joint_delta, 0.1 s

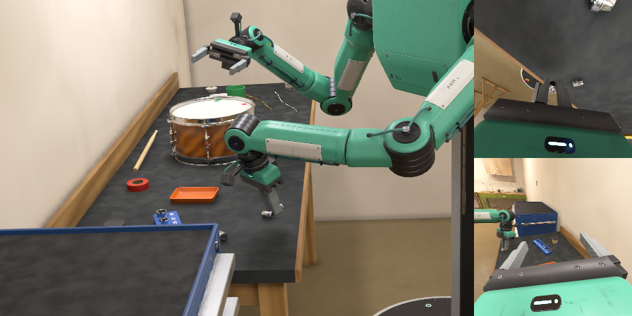R joints -11 37 36 128 -91 54 -44, 501 -406 332, 85 52 -11, 53 -81 25, 110. L joints 60 9 -69 71 -107 103 61, 581 -4 60, -31 -2 -95, 7 -100 0, 16. Torso joints 680. Camera 1454 1495 776, -44 -84 -32, -87 49 -8

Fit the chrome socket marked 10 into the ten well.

L501506498518490490500497
